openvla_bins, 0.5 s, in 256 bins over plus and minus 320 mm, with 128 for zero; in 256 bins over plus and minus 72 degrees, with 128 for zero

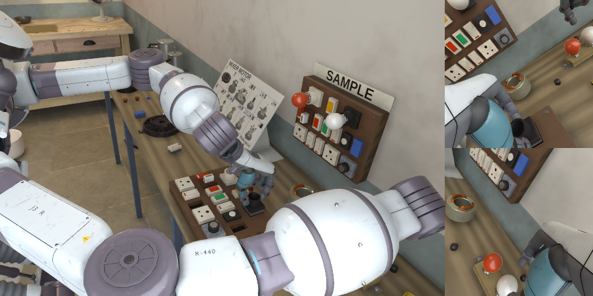R 351 224 734, -4 84 55, 56 -44 70, 32, tips 21 21 153, 21 94 155, 9 54 93. L 89 138 903, -4 84 55, -90 21 -39, 17, tips 21 -32 153, 23 -83 155, 9 -56 79. Camera 686, 4 -84 -54

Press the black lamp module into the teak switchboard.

128 128 128 128 128 128 69 128 128 128 128 128 128 128 128 128 128 134 132 128 128 128 4 128 128 128 128 128 128 128 128 128
